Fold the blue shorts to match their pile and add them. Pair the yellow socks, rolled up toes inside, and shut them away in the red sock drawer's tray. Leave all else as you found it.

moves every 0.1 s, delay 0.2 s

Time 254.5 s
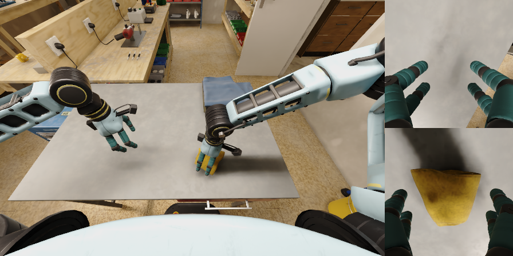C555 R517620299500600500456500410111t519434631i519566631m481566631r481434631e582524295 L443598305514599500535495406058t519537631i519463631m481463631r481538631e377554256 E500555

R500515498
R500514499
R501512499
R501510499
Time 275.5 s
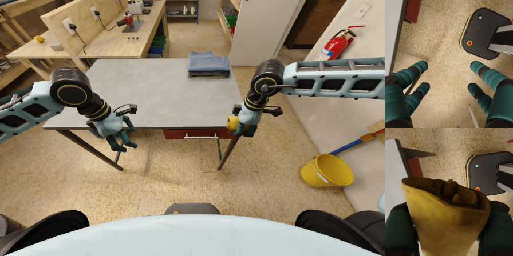C555 R546601317500600500487500401018t519483631i519517631m481517631r481481631e607524278 L443598305514599500535495406058t519537631i519463631m481463631r481538631e377554256 E500555

B491498500
B491497500
B491497500
B492498500
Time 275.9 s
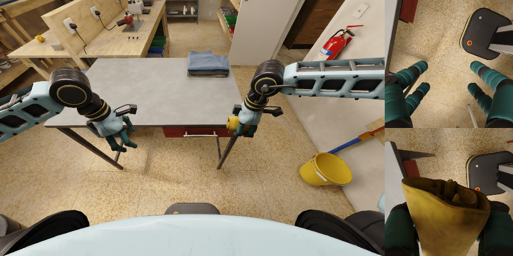C555 R546601317500600500487500401018t519483631i519517631m481517631r481481631e607524278 L443598305514599500535495406058t519537631i519463631m481463631r481538631e377554257 E500555

B494498500
B496499500
hold
hold
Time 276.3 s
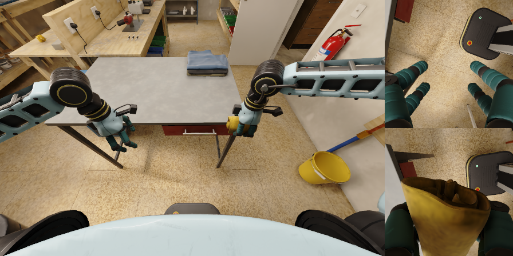C555 R546601318500600500487500401018t519483631i519517631m481517631r481481631e607524278 L443598305514599500535495406058t519537631i519463631m481463631r481538631e377555257 E500555

hold
hold
hold
L504502499502501501500t500491500i500510500m500509500r500490500
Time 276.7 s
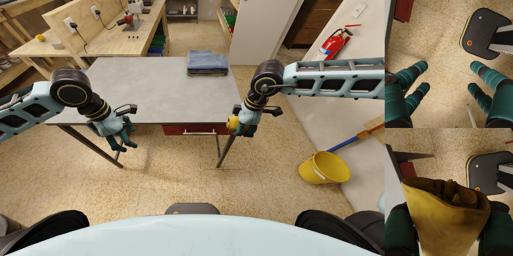C555 R546601318500600500487500401018t519483631i519517631m481517631r481481631e607524278 L443598305514599500535495406058t519537631i519463631m481463631r481538631e377555256 E500555

L508505500503501501500t500488500i500512500m500512500r500488500
L512509500504502502500t500488500i500512500m500512500r500488500
L514510500505502502500t500496499i500506499m500507499r500494499
L515511500506502503500t500486496i500521494m500521494r500479494
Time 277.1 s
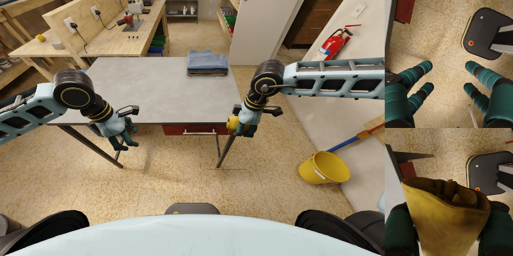C555 R546601318500600500487500401018t519483631i519517631m481517631r481481631e607524278 L445599306513599503534498406037t519527632i519473631m481472632r481528631e378555258 E500555

L516511501506502503500t500494498i500507498m500508498r500492498
L518513501507503503500t500487496i500517494m500518493r500482494
L521514502508503503500t500505502i500492503m500492502r500508503
L523517503509503504500
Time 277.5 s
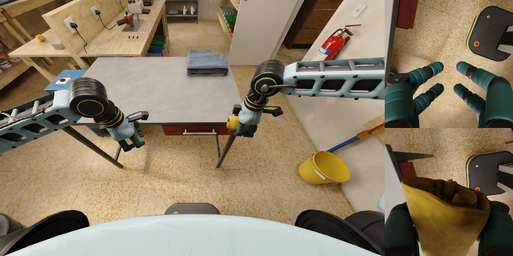C555 R546601318500600500487500401018t519483631i519517631m481517631r481481631e607524278 L450604306509599509531506405014t519516629i519486628m481487628r481514628e380558263 E500555

L525518503510504504500
L527520503511504505500
L529521504513505505500
L530522506514505506500
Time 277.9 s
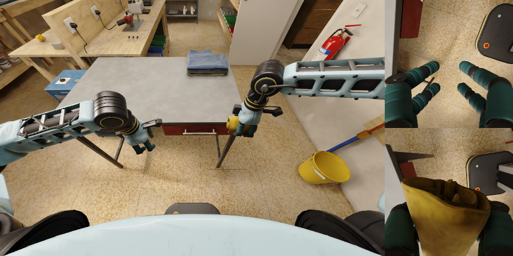C555 R546601318500600500487500401018t519483631i519517631m481517631r481481631e607524278 L457609308505598518527516405027t519522631i519478631m481478630r481522631e383562268 E500555

L532524507514506506500
L533524507515506506500
L533525508516506506500e534519523
L532525509517506507500
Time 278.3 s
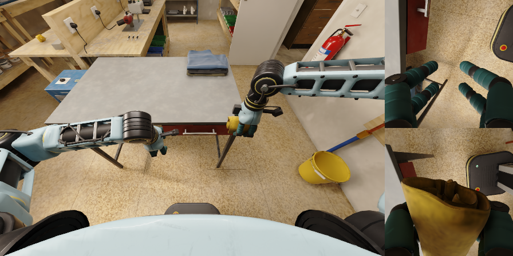C555 R546601317500600500487500401018t519483631i519517631m481517631r481481631e607524278 L468617311499594534520533408029t519523631i519477631m481477631r481523631e392569277 E500555

L531525510517507507500
L530524511518507504500
L530523512518507501500
L528522513518507499500
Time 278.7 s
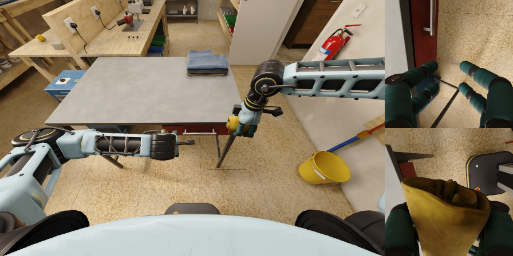C555 R545601317500600500487500401018t519483631i519517631m481517631r481481631e607524278 L479626315495586551509552415029t519523631i519477631m481477631r481523631e404576285 E500555

L526522514518507499500e521512505
L524520515518507499500
L522519515517507499500
L520517514515507499500
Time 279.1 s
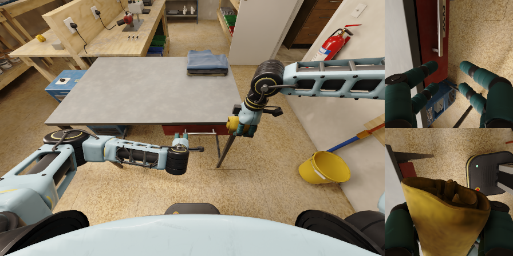C555 R545601317500600500487500401018t519483631i519517631m481517631r481481631e607524278 L489634321499573569503569427029t519523631i519477631m481477631r481523631e413582287 E500555

L518516514514507499500
L516514514513506499500
L514513513512505500500
L511512512511505500500
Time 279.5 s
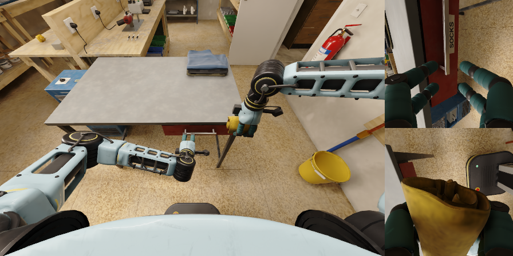C555 R545601317500600500487500401018t519483631i519517631m481517631r481481631e607524278 L497640326506559581498581441029t519523631i519477631m481477631r481523631e420585288 E500555

L510510512510504500500
L508508510509504499500
L507507509508503499500e509502501
L506506508507503499500
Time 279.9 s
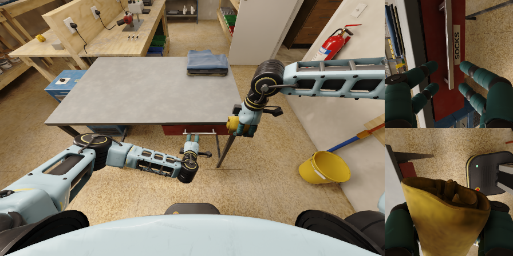C555 R545601317500600500487500401018t519483631i519517631m481517631r481481631e607524278 L501643331510548587495588452029t519523631i519477631m481477631r481523631e424588288 E500555

L505505507506503500500
L504504506505503500500
L504504505504502500500
L502503503503501500500
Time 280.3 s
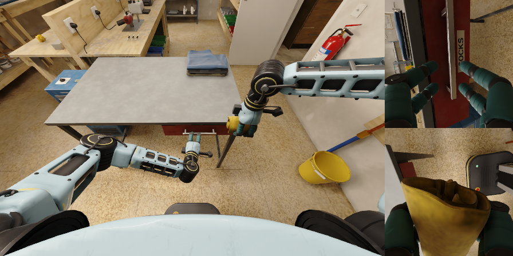C555 R545601317500600500487500401018t519483631i519517631m481517631r481481631e607524278 L504645334514540591494592460029t519523631i519477631m481477631r481523631e428589288 E500555

hold
hold
hold
hold
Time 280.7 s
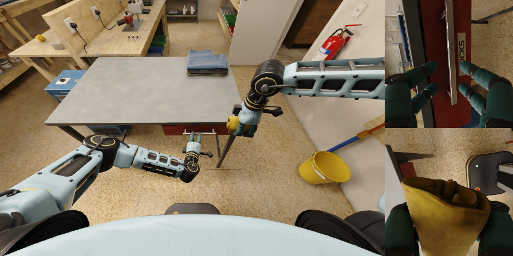C555 R545601317500600500487500401018t519483631i519517631m481517631r481481631e607524278 L505646336515537592494593463029t519523631i519477631m481477631r481523631e429590287 E500555

L499499500
L498499500
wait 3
L500501501
L500502504
L500505507
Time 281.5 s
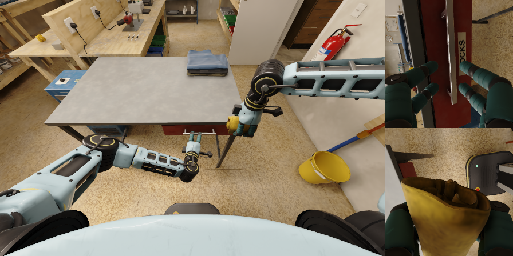C555 R545601317500600500487500401018t519483631i519517631m481517631r481481631e607524278 L504646336515537592494593463029t519523631i519477631m481477631r481523631e429590287 E500555

L501506509
L501508512
L502508514
L502507515
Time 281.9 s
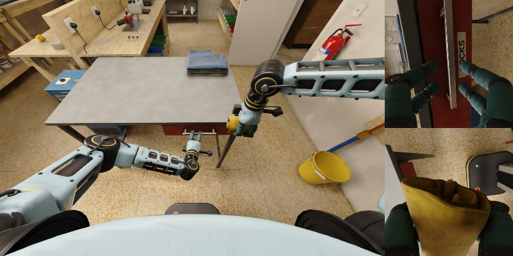C555 R545601317500600500487500401018t519483631i519517631m481517631r481481631e607524278 L505648339515537592494593464029t519523631i519477631m481477631r481523631e430590287 E500555

L502506513
L501504510e506497503
L501502507
L500501504
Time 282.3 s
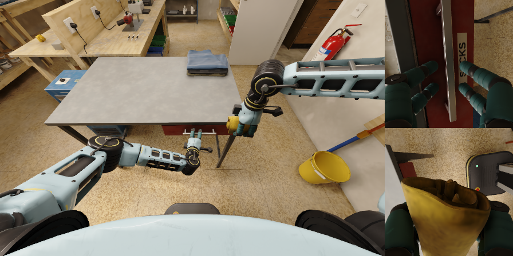C555 R545601317500600500487500401018t519483631i519517631m481517631r481481631e607524277 L506651344515537592494593464029t519523631i519477631m481477631r481523631e432591287 E500555

hold
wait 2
Lt500495500i500505500m500504501r500494500
hold
Lt500495500i500505500m500504500r500494500
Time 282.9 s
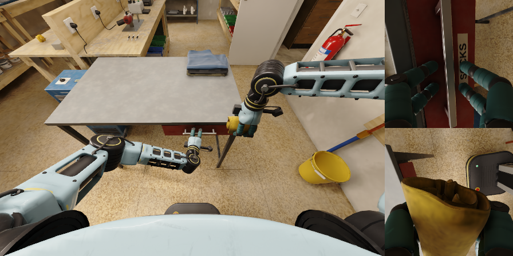C555 R545601317500600500487500401018t519483631i519517631m481517631r481481631e607524277 L506652346515537592494593463029t519522631i519477631m481477631r481523631e433590288 E500555

Lt500495500i500505500m500506500r500494500
Lt500495500i500505500m500506500r500494500
Lt500495500i500505500m500505500r500494500
Lt500495500i500505500m500506500r500494500
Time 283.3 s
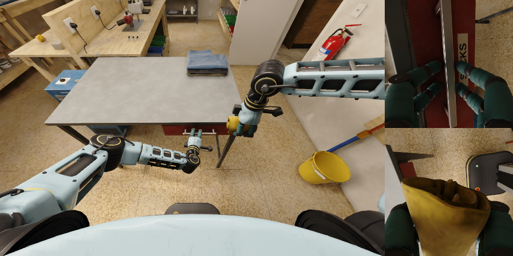C555 R545601317500600500487500401018t519483631i519517631m481517631r481481631e607524277 L506652346515537592494593463017t519516631i519483631m481482631r481516631e433590288 E500555

Lt500495500i500505500m500506500r500494500
Lt500501500i500501500m500505500r500499500
Lm500506500r500500499
Lm500506500
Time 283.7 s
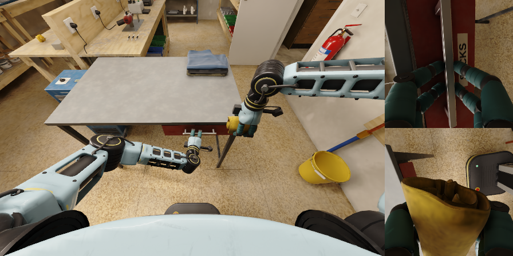C555 R545601317500600500487500401018t519483631i519517631m481517631r481481631e607524277 L506652346515537592494593463008t519512631i519487632m481489631r481511632e433590288 E500555

Lt500488495i500517492m500514492r500481491
Lt500477489i500531482m500527482r500467481
Lt500471483i500540471m500534471r500459469
Li500537472
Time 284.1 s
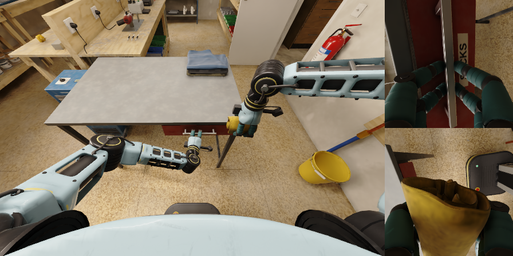C555 R545601317500600500487500401018t519483631i519517631m481517631r481481631e607524277 L506652346515537592494593463007t519512631i519489631m481495631r481511631e433590288 E500555

Li500531475
Li500530476r500462470
hold
hold
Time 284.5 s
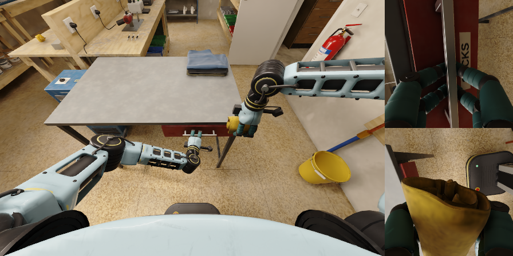C555 R545601317500600500487500401018t519483631i519517631m481517631r481481631e607524277 L506652345514537592493593463000t519507629i519498628m481498628r481507630e434590288 E500555

Lm500531474
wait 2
L499498495
L499498492
L499499488
L500500485
L500501482
L499501479
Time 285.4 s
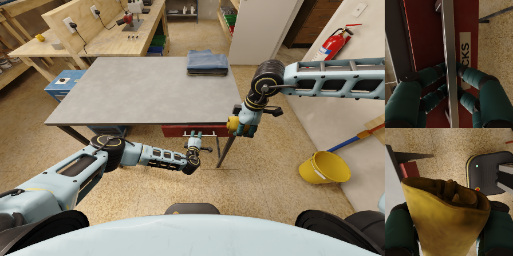C555 R545601317500600500487500401018t519483631i519517631m481517631r481481631e607524277 L506652343514537592493593464000t519507629i519498628m481498629r481507630e433591287 E500555

L499500476
L499500473t499500500i500500501m500501500r500495498
L499500470t499490495i500515492m500516491r500479489e498504496
L499500468t500480488i500528479m500529478r500466476e499505496
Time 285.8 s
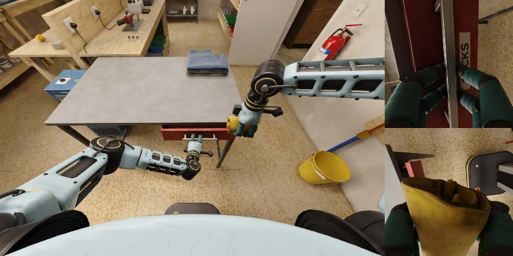C555 R545601317500600500487500401018t519483631i519517631m481517631r481481631e607524277 L506652338515537592494593464000t519507629i519498628m481498629r481507630e432592286 E500555

L500500465t500476485i500534473m500534472r500462470e500506495
L500500463m500534472e499508493
L499500462e500509492
L499500462e501509491
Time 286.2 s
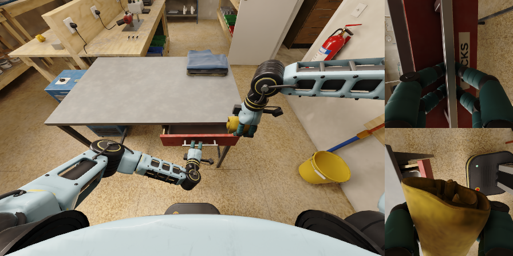C555 R545601317500600500487500401018t519483631i519517631m481517631r481481631e607524277 L506652327515537592494593463000t519506629i519497629m481497629r481506630e432595284 E500555

L499500464e501509491
L499500465e502509491
L499500467e503508492
L499500470
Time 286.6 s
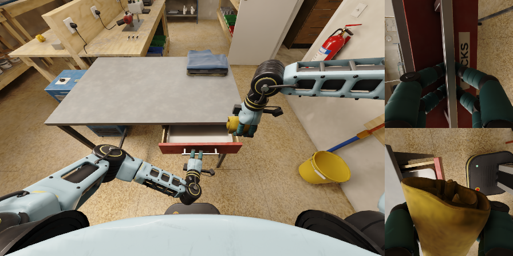C555 R545601317500600500487500401018t519483631i519517631m481517631r481481631e607524277 L506653316515537592494593463000t519506629i519497629m481497629r481506630e432597282 E500555

L499500474
L499500477
L499500480
L499500483e499507492
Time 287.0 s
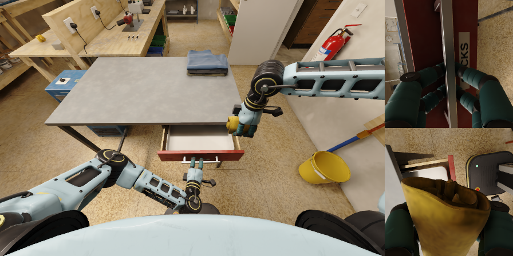C555 R545601317500600500487500401018t519483631i519517631m481517631r481481631e607524278 L506653306515537592494593463000t519506629i519497629m481497629r481506630e433600279 E500555

L499500486e497508490
L499500488e496508490
L499500492
hold
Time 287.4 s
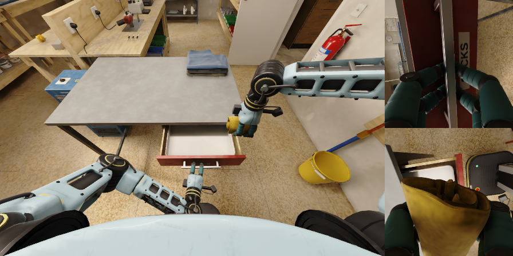C555 R545601317500600500487500401018t519483631i519517631m481517631r481481631e607524278 L506653300514537592494593463000t519506629i519497629m481497629r481506630e433603275 E500555

hold
hold
R495501501
R492503502500499500500
R488504504
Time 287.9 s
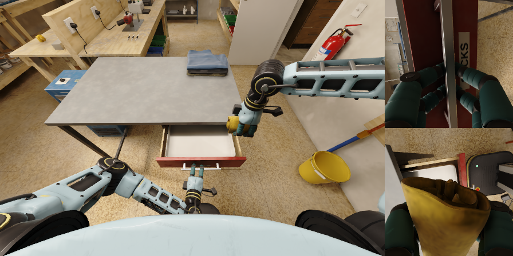C555 R545601318500600500487500401018t519483631i519517631m481517631r481481631e607524278 L506653298514537592494593463000t519506629i519497629m481497629r481506630e433604274 E500555

R487505505
R485506506500499500500
R484508507501498500500
R482510508
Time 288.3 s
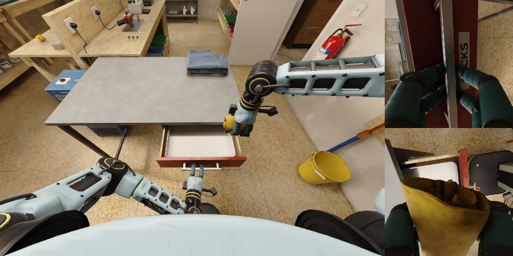C555 R542602319500600500488500401018t519483631i519517631m481517631r481481631e604524281 L506653298514537592494593463000t519506629i519497629m481497629r481506630e433604274 E500555

R480512509501498500500
R478514509500498500500
R476517510500497501500
R476520510500497501500
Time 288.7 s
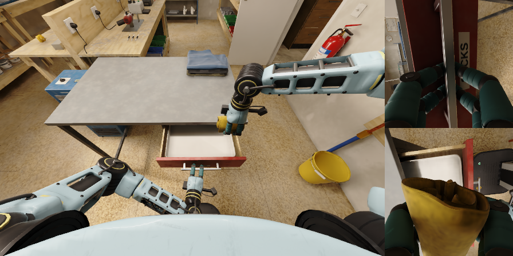C555 R537606322501600500490500400018t519483631i519517631m481517631r481481631e598525286 L506653298514537592494593463000t519506629i519497629m481497629r481506630e433604274 E500555

R476523510501497500500
R477526508501497500500
R477528507501497500500
R478532507501497501500
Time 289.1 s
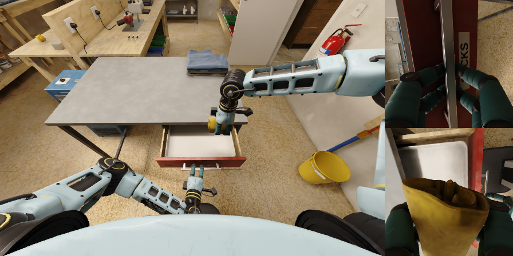C555 R528613326500600499494499400018t519483631i519517631m481517631r481481631e590528293 L506653298514537592494593463000t519506629i519497629m481497629r481506630e433604274 E500555

R479535506501497501500e474519515
R481538505501497501500e475520513
R484539504501497500500
R488539503501497500500
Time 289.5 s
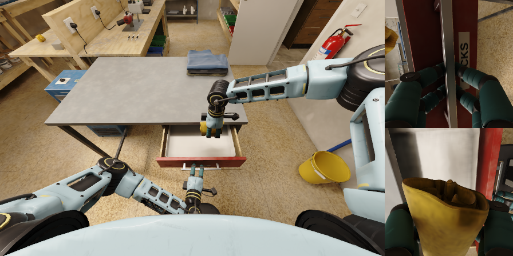C555 R521624329500600499497499400018t519483631i519517631m481517631r481481631e581534298 L506653298514537592494593463000t519506629i519497629m481497629r481506630e433604274 E500555

R493538501
R496535500
R498533499 Lm500533473
R499529499
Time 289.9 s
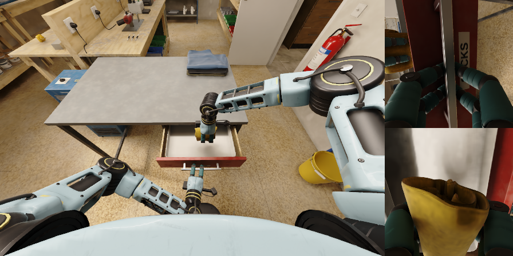C555 R516637330500600500501500400018t519483631i519517631m481517631r481481631e574542302 L507652298514537592494593463000t519506629i519497629m481497629r481506630e433604274 E500555

R499526499
R499523500
R500520499
R500518499e500519499
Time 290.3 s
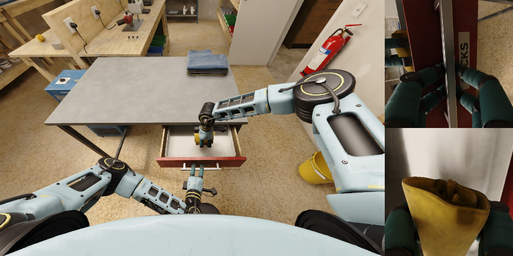C555 R515648330500600500501500400018t519483631i519517631m481517631r481481631e571549303 L506652298514537592494593463000t519506629i519497629m481497629r481506630e433604274 E500555

R500515499
R500513500
R499511499
R499507499
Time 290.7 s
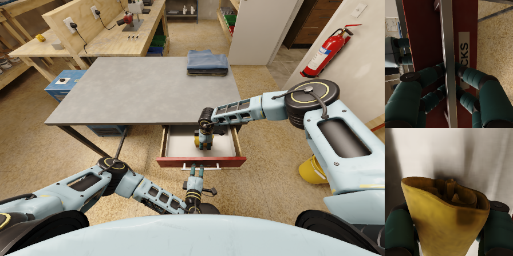C555 R516656330500600500501500400018t519483631i519517631m481517631r481481631e570555302 L507653298514537592494593463000t519506629i519497629m481497629r481506630e433604274 E500555

hold
R500500499
hold
hold
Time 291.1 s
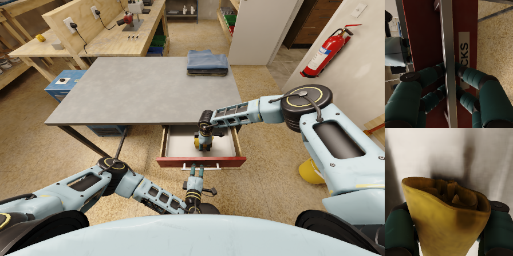C555 R515659331500600500501500400018t519483631i519517631m481517631r481481631e569557302 L506653298514537592494593463000t519506629i519497629m481497629r481506630e433604274 E500555

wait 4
R500500499t500499500i500501500
R500501499t500488503i500512503m500511503r500489503
Rt500470503i500530503m500529503r500472503
Rt500462500i500538500m500539500r500463500
Rt500466497i500531498m500531498r500467497
Rt500476495i500518497r500481497
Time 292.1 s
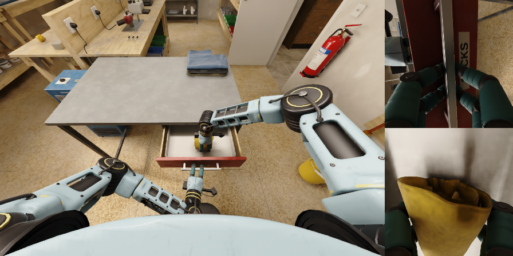C555 R515659331500600500501500400054t519464634i519535634m481534634r481465634e569557303 L506653298514537592494593463000t519506629i519497629m481497629r481506630e433604274 E500555

Rt500486495r500492498
Rt500499499
Rt500505502i500499500m500500499r500501500
Rt500510503i500493501m500493501r500508501
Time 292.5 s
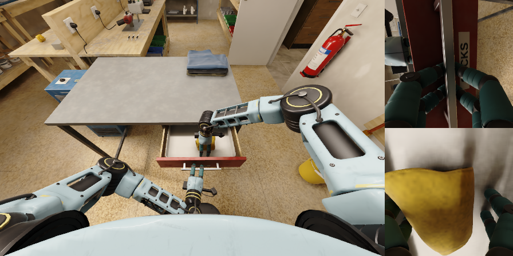C555 R516659331500600500501500400108t519434629i519558631m481558632r481441631e569557302 L506653298514537592494593463000t519506629i519497629m481497629r481506630e433604274 E500555

Rt500511503i500487502m500487502r500514502
Rt500507502i500491502m500491502r500510502
Rt500503500i500496500m500496500r500504500
Ri500500499m500501499r500499499
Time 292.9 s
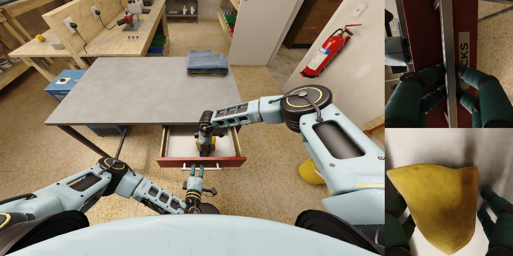C555 R516659331500600500501500400089t519445632i519551633m481550633r481449632e569557302 L506653298514537592494593463000t519506629i519497629m481497629r481506630e433604274 E500555

Ri500502499m500503499r500498499
Rm500502499
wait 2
Rm500501500r500499500
Ri500502500
Ri500502499
hold
Rr500499499
Rm500501500
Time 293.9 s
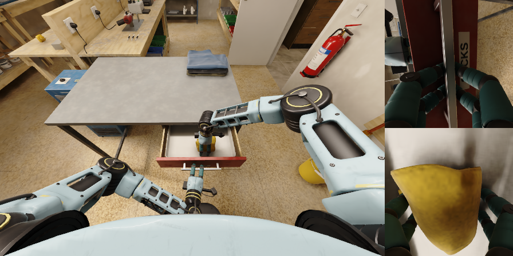C555 R516659330500600500501500400089t519446632i519552632m481551632r481449632e569557302 L506653298514537592494593463000t519506629i519497629m481497629r481506630e433604274 E500555

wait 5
R499499499
hold
hold
R498499500t500498500i500501501m500502500r500498501
Rt500494500i500507501m500507500r500493501
R498498500t500490499i500512500m500512499r500488500
R498497500t500490499i500512499m500512499r500488499
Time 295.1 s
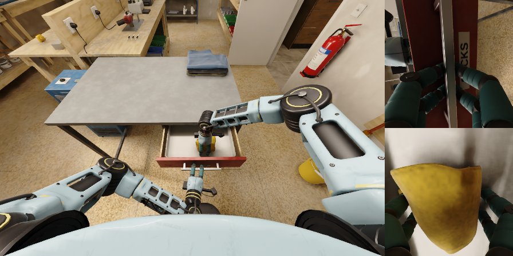C555 R515659331500600500501500400091t519445632i519553632m481553632r481447631e569557302 L506653298514537592494593463000t519506629i519497629m481497629r481506630e433604274 E500555

R498496501
R498496501
R499493500r500499500
R499489500
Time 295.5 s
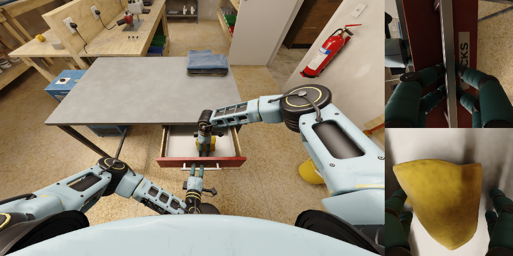C555 R515658331500600500501500400111t519434631i519565631m481565631r481434631e569557302 L506653298514537592494593463000t519506629i519497629m481497629r481506630e433604274 E500555

R500486499
R500484499
R500482499
R500478499
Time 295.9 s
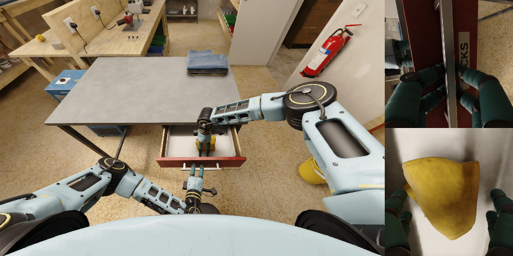C555 R514654331500600500501500400111t519434631i519566631m481566631r481434631e569555303 L506653298514537592494593463000t519506629i519497629m481497629r481506630e433604274 E500555

R499475498
R500471498
R502467498
R505463497499501500500
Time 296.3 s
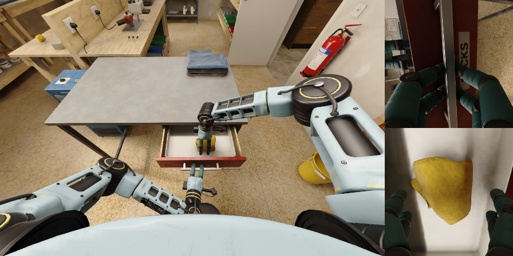C555 R515645331500600501501501400111t519434631i519566631m481566631r481434631e572549302 L506653298514537592494593463000t519506629i519497629m481497629r481506630e433604274 E500555

R510460495499502500500
R515459494
R519461493500502500500
R522464492500502499500
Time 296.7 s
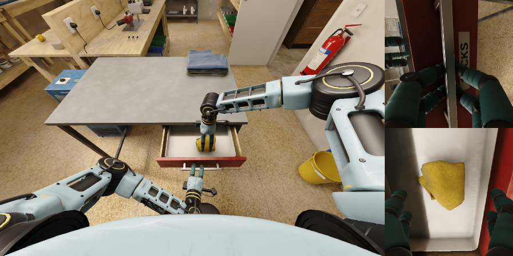C555 R518632330500600500499500400111t519434631i519566631m481566631r481434631e579541300 L507653298514537592494593463000t519506629i519497629m481497629r481506630e433604274 E500555

R525468491500503499500
R528472491499503499500
R530476491499503500500
R531479491499503500500
